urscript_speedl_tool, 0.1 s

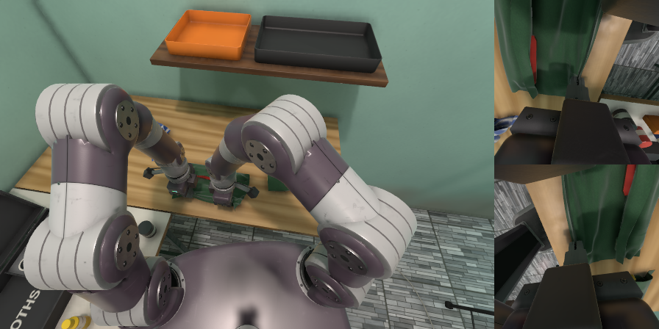R -65 668 297, -1 100 0, 17 0 99, 2. L -199 667 328, 0 100 -1, -17 -1 -99, 2. Base. Head -6 56. Camera 1456, 0 83 56, 100 0 0

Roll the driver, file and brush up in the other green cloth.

speedl(in_tool([-0.003, 0.048, -0.086, 0.00, 0.00, 0.00]), a=5) # right
rq_move(255) # right
speedl(in_tool([-0.001, -0.049, -0.086, 0.00, 0.00, 0.00]), a=5) # left
rq_move(255) # left
set_base([0.000, 0.000, 0.00])
set_head([0.00, 0.00])
